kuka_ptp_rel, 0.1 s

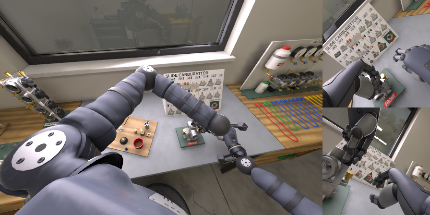R joints 46 43 -85 98 -61 -24 129, 566 -48 73, 50 51 -70, 63 34 70, 23, tips 15 28 124, 24 66 125, 6 66 126, -10 40 66, -21 39 60. L joints 86 14 -104 108 51 -98 124, 487 22 128, 0 0 -100, -88 -47 0, 13, tips 15 -32 124, 24 -60 125, 6 -61 125, -9 -40 65, -21 -39 60. Torso joints 723. Base. Head 32 48. Camera 117 42 633, 56 36 -74, 54 -84 0

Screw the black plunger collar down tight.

R: PTP_REL {A1 -0.06, A2 -0.03, A3 0.04, A4 -0.10, A5 -0.14, A6 0.05, A7 0.13}
L: PTP_REL {A1 0.67, A2 2.75, A3 -1.04, A4 2.24, A5 -2.66, A6 5.91, A7 -7.25}
L: GRIP(0.0)
L: SET_thumb({thumb_x 1.0, thumb_y -5.3, thumb_z -2.3})
L: SET_index({index_x -0.3, index_y 2.3, index_z -0.8})
L: SET_middle({middle_x 0.0, middle_y 2.2, middle_z -1.3})
L: SET_ring({ring_x 0.0, ring_y 0.0, ring_z -1.0})
